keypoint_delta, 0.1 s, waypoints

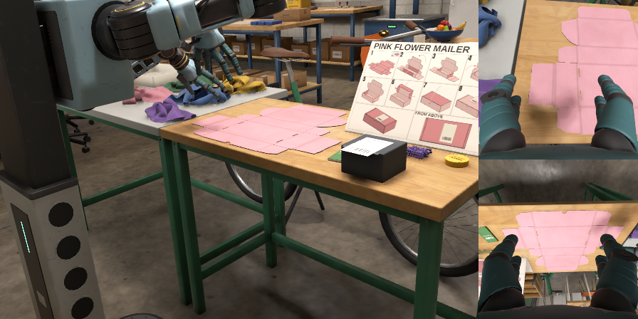R -77 227 1350, 19 96 21, -69 -3 73, 112, tips 19 -67 130, 19 69 129, -19 69 129, -19 -69 129. L -139 329 1612, 49 76 43, 69 -4 -72, 112, tips 19 66 130, 19 -69 129, -19 -69 129, -19 68 130. Base. Camera 1282, -3 35 94, 100 7 0

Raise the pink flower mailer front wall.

R577562526517484547545480519t500516501i500483502m500483502r500517502 L548519510497487521528490489t500483501i500517501m500517501r500483501 B500500500
